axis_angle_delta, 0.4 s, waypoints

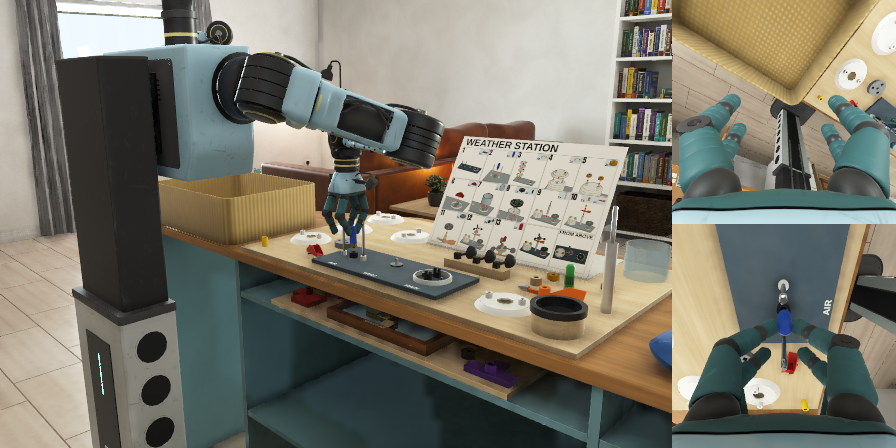R 411 -66 953, 0 -1 -100, -100 0 0, 9, tips 19 -11 130, 19 14 130, -19 24 131, -19 -23 131. L 369 359 1187, 0 0 -100, 53 -85 0, 91, tips 19 54 131, 19 -53 131, -19 -53 131, -19 53 131. Base. Camera -540 -1048 1292, 66 71 -23, 73 -68 -2

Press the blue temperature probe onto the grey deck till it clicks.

right position: 0.1 -0.1 -0.1; rotation: 0.52 -0.84 0.14 0.1; gripper: 0.0; thumb: 0.0 2.6 -1.4; index: 0.0 -4.1 -3.1; middle: 0.0 0.0 0.0; ring: 0.0 0.0 0.0
left position: -0.1 -0.1 0.0; gripper: 9.1; thumb: 0.0 0.0 0.0; index: 0.0 -0.1 0.0; middle: 0.0 -0.1 0.0; ring: 0.0 0.1 0.0
